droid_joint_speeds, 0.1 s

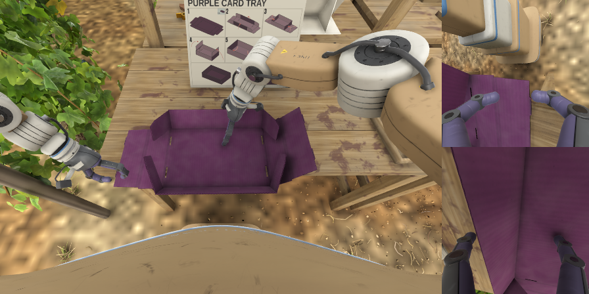R joints 83 -7 -115 48 -49 11 -31, 495 -10 28, 14 27 -95, -99 -2 -15, 126, tips 0 -75 146, 0 74 147. L joints 73 64 -101 101 -57 12 34, 290 316 20, -14 -42 -90, -1 90 -43, 48, tips 0 32 130, 0 -32 131. Torso joints 546. Base. Head 0 60. Camera 85 3 578, 50 0 -87, 0 -100 0

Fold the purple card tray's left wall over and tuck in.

[0.00, 0.00, 0.00, 0.00, 0.00, 0.00, 0.00, 0.00, 0.000, 0.000, 0.000, 0.000, 0.000, 0.000, -0.04, 0.00, -0.02, -0.01, 0.04, -0.02, -0.02, 0.62, 0.000, 0.000, 0.000, 0.000, 0.000, 0.000, 0.000, 0.000, 0.000, 0.00, 0.00, 0.00]
